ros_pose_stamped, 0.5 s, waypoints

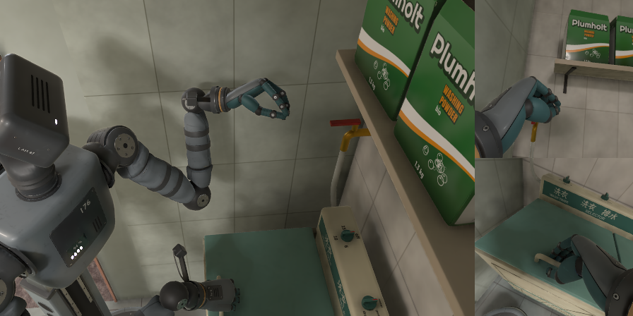R 337 144 841, -19 28 -94, 83 55 0, 17, tips 15 32 125, 21 63 125, 4 63 125, -13 64 121, -27 66 109. L 379 410 1269, 94 -16 -31, -34 -62 -71, 0, tips 15 -41 124, 21 -51 126, 4 -49 125, -12 -51 122, -27 -53 109. Camera 585 -285 1881, -29 62 -73, 91 42 0
right_pose: {position: {x: 0.3374, y: 0.1438, z: 0.8412}, orientation: {x: -0.467, y: -0.867, z: -0.080, w: 0.154}}
right_gripper: {position: 0.0166}
right_thumb: {thumb_x: 0.0147, thumb_y: 0.0318, thumb_z: 0.1248}
right_index: {index_x: 0.0213, index_y: 0.0633, index_z: 0.1254}
right_middle: {middle_x: 0.0042, middle_y: 0.0635, middle_z: 0.1252}
right_ring: {ring_x: -0.0126, ring_y: 0.0645, ring_z: 0.1213}
right_little: {little_x: -0.0273, little_y: 0.0656, little_z: 0.1095}
left_pose: {position: {x: 0.3790, y: 0.4102, z: 1.2692}, orientation: {x: -0.707, y: 0.392, z: -0.554, w: 0.197}}
left_gripper: {position: 0.0000}
left_thumb: {thumb_x: 0.0148, thumb_y: -0.0410, thumb_z: 0.1236}
left_index: {index_x: 0.0212, index_y: -0.0513, index_z: 0.1255}
left_middle: {middle_x: 0.0040, middle_y: -0.0492, middle_z: 0.1246}
left_ring: {ring_x: -0.0123, ring_y: -0.0510, ring_z: 0.1217}
left_little: {little_x: -0.0272, little_y: -0.0527, little_z: 0.1094}

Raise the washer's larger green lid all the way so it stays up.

right_pose: {position: {x: 0.3375, y: 0.1436, z: 0.8413}, orientation: {x: -0.467, y: -0.867, z: -0.080, w: 0.154}}
right_gripper: {position: 0.0000}
right_thumb: {thumb_x: 0.0148, thumb_y: 0.0428, thumb_z: 0.1244}
right_index: {index_x: 0.0214, index_y: 0.0542, index_z: 0.1255}
right_middle: {middle_x: 0.0042, middle_y: 0.0542, middle_z: 0.1253}
right_ring: {ring_x: -0.0126, ring_y: 0.0571, ring_z: 0.1213}
right_little: {little_x: -0.0275, little_y: 0.0548, little_z: 0.1095}
left_pose: {position: {x: 0.3792, y: 0.4101, z: 1.2691}, orientation: {x: -0.708, y: 0.392, z: -0.554, w: 0.197}}
left_gripper: {position: 0.0002}
left_thumb: {thumb_x: 0.0158, thumb_y: -0.0450, thumb_z: 0.1226}
left_index: {index_x: 0.0206, index_y: -0.0482, index_z: 0.1248}
left_middle: {middle_x: 0.0041, middle_y: -0.0485, middle_z: 0.1248}
left_ring: {ring_x: -0.0123, ring_y: -0.0504, ring_z: 0.1217}
left_little: {little_x: -0.0280, little_y: -0.0534, little_z: 0.1093}
